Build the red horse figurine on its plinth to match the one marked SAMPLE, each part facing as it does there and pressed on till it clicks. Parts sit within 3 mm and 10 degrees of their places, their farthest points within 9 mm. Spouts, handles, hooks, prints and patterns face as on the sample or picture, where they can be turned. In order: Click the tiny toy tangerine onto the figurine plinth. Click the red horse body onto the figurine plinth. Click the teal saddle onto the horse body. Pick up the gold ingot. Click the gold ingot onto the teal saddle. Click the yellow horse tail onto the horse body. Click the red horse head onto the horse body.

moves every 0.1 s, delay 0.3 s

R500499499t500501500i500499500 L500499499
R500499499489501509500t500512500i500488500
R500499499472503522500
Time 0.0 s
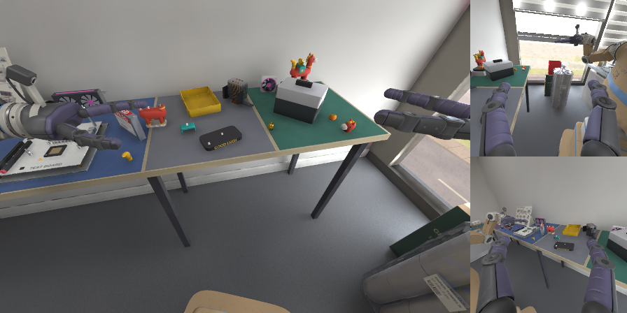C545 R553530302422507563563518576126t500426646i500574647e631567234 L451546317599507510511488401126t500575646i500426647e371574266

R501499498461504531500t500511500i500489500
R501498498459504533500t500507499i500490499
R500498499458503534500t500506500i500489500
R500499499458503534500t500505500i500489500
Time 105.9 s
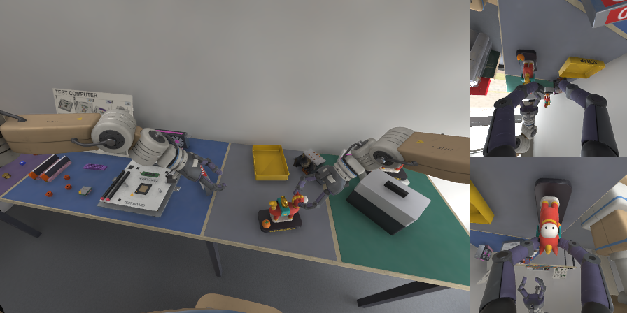C545 R552630328437578493512500401029t500477645i500523646e599544279 L487613336564574519473498596035t500526646i500475646e392545303

Rt500490500i500510500
Rt500488500i500512500
Rt500493500i500508500
hold
R503494498
R506486497
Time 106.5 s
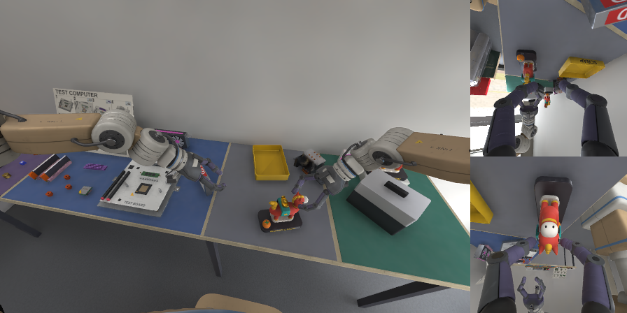C545 R552630328437578493512500401048t500467645i500532646e599544279 L487613336564574519473498596035t500526646i500475646e393545303

R509478495500500501500
R511472492500500503500t500500501
R514467487500500504500
R517465482499500505500
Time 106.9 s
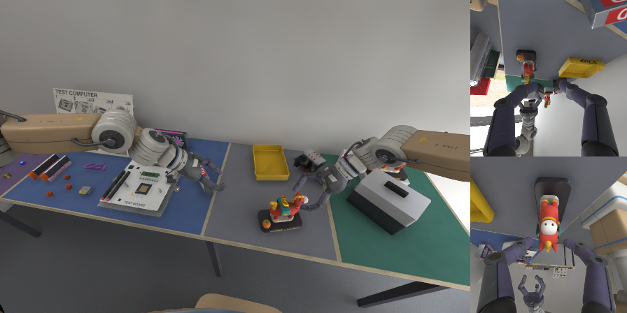C545 R553626327437578493512500401050t500466645i500533646e602540278 L487613336564574519473498596035t500526646i500475646e393545303

R517464479499500507500
R516467478499499507500
R514471479499499506500
R512476482498499506500
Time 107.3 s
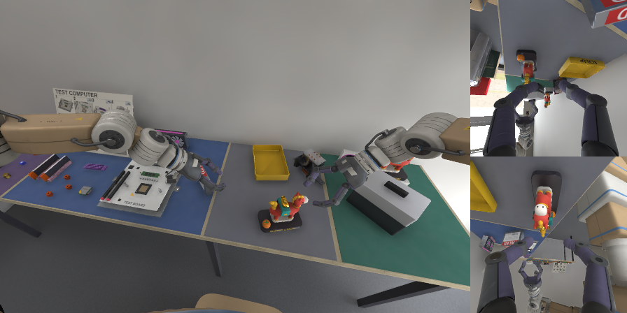C545 R560612322432573493511501401050t500466646i500533646e614531270 L487613336564574519473498596035t500526646i500475646e393545303

R508481486498500505500
R506486489
R504490493500499501500
hold
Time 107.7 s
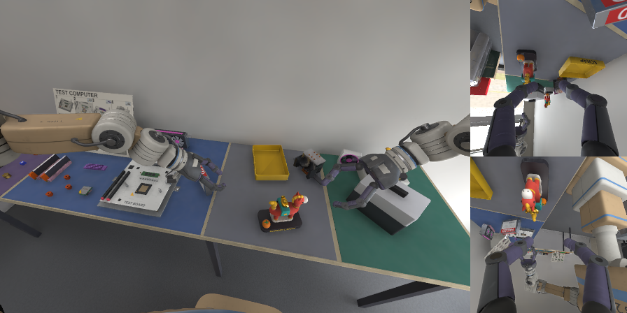C545 R565601314426567492512501401050t500466646i500533646e621527262 L487613336564574519473498596035t500526646i500475646e393545303

hold
hold
hold
hold
